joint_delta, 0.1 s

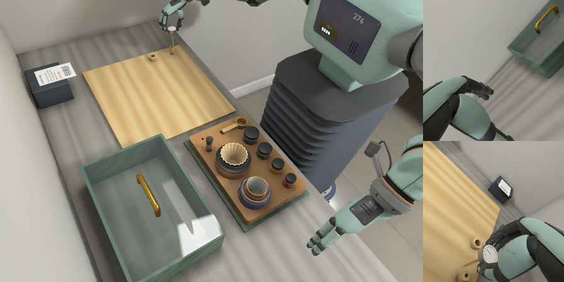R joints -9 47 31 124 79 -97 43, 368 -477 896, 0 0 -100, 99 -17 0, 25, tips 13 22 104, 20 59 105, 5 60 105. L joints 46 100 -39 118 91 -63 60, 479 381 1000, 0 0 -100, -100 0 0, 81, tips 13 10 103, 18 -89 104, 3 -89 105. Torso joints 232. Base. Camera 815 417 1529, -37 -49 -79, -85 53 8

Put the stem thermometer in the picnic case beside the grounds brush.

R535514445542501470558485t502515496i499491497m500492497 L500500500500500500500500 B500500500
